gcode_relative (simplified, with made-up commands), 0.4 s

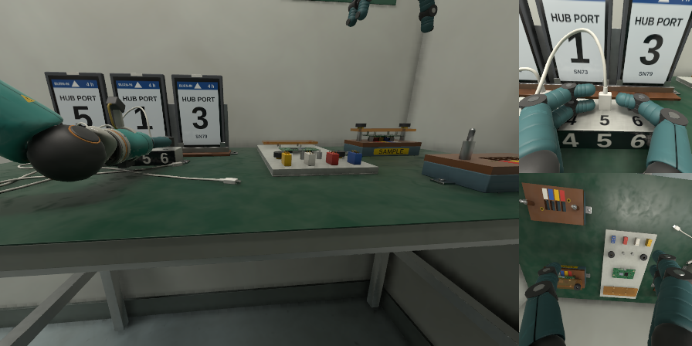R 505 -339 273, 0 0 -100, 0 100 0, 126, tips 0 -75 146, 12 74 147, -12 74 147. L 709 122 57, 99 -15 -2, -15 -99 -2, 26, tips 0 22 130, 12 -21 130, -12 -21 130. Base. Camera 180 -22 102, 94 -23 -26, -24 -97 0

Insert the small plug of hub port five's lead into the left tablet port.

T2 G91 G1 X-22.8 Y2.8 Z6.3 A0.0 B0.0 C0.0 S25.0
T2 M100 (thumb) 0.0 -1.4 -0.7
T2 M100 (index) 0.0 1.2 0.0
T2 M100 (middle) 0.0 1.6 0.0
